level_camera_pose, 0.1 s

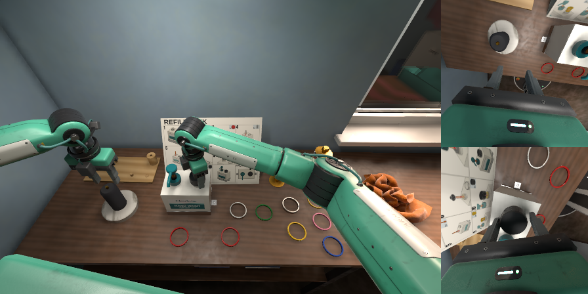R -81 567 410, 1 100 0, 42 -1 -91, 65. L -352 500 352, 0 100 0, 100 0 -3, 51. Base. Camera 750, 0 71 70, 100 0 0
R480642353501600500542499409065 L412625338500600500600500497051 B500500500

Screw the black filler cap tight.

R480642353501600500578499438065 L412625338499600500600501497051
